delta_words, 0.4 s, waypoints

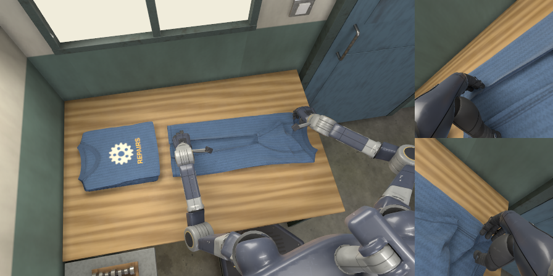R 442 1263 617, 0 100 3, -18 -3 98, 33, tips 15 23 124, 21 71 125, 4 71 125, -12 71 121, -28 73 109. L -76 1299 499, -1 100 2, 17 2 -99, 96, tips 16 10 122, 21 -98 126, 4 -106 125, -13 -107 122, -28 -103 103. Base. Camera 1314, 1 92 39, 100 -2 0

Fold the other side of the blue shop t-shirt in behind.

R left 2 down 10 away 4 tipnear 1 close 1t500501500i500500500m500499500r500500500l500500500 L right 2 down 8 near 1 tipnear 1 close 3t500498501i500502501m501500501r500500500l500499499 B501500500
